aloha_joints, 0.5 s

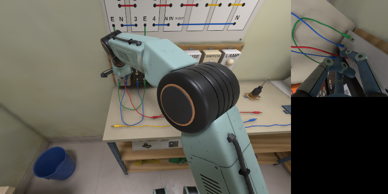R joints -31 29 61 -21 60 37, 613 292 138, 41 0 -91, 91 0 41, 16, tips 0 28 102, 9 5 145, -9 4 144. Torso joints 106. Base. Camera 75 206 535, 70 -4 -72, -6 -100 0
[-0.548, 0.508, 1.057, -0.367, 1.042, 0.650, 0.11, 0.000, 0.028, 0.102, 0.009, 0.005, 0.145, -0.009, 0.004, 0.144, 0.106, 0.000, 0.000, 0.000]

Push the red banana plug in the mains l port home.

[-0.548, 0.507, 1.059, -0.368, 1.042, 0.650, 0.10, 0.000, 0.028, 0.100, -0.007, -0.003, 0.133, 0.008, -0.003, 0.132, 0.106, 0.000, 0.000, 0.000]
